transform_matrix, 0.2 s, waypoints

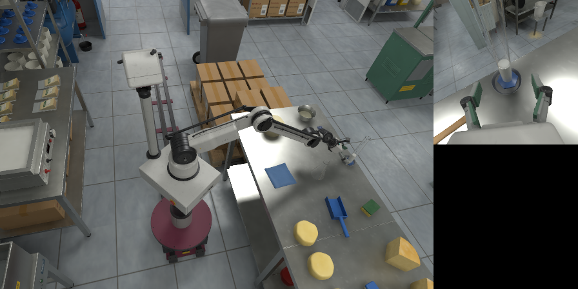R 816 -714 940, 41 -71 -57, -87 -49 0, 106. Base. Camera -623 -642 2308, 53 35 -78, 63 -77 8
matrix: 0.282 -0.869 0.406 0.816 -0.497 -0.495 -0.713 -0.714 0.821 -0.001 -0.571 0.940; gripper: 0.106
base: 0.000 0.000 0.000

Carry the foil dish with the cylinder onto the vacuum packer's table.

matrix: 0.283 -0.868 0.408 0.815 -0.497 -0.496 -0.711 -0.714 0.820 -0.001 -0.572 0.941
